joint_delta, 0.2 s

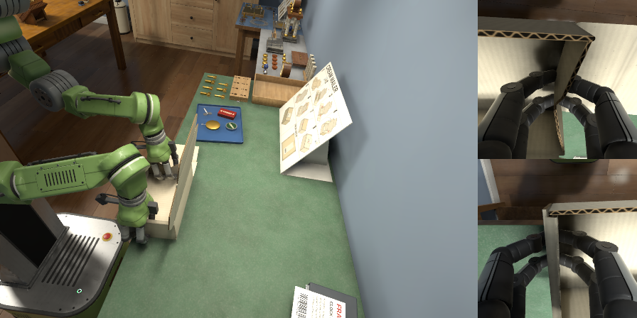R joints -12 -13 69 49 48 -133 -31, 495 -115 843, -1 -2 -100, -2 100 -2, 3, tips 18 -12 143, 18 6 142, -18 7 142, -18 -12 144. L joints -15 -23 72 56 35 -115 -34, 510 96 845, 20 1 -98, -6 100 -1, 0, tips 18 5 145, 18 -7 145, -18 -6 144, -18 6 145. Torso joints 697. Base. Camera 716 -446 1495, 1 71 -70, 99 10 12

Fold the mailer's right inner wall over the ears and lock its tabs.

R528488507510541509472497t500526484i500467475m500467475r500541470 L498498497503496507499500t501470479i500543466m500542465r500456464 B500500500
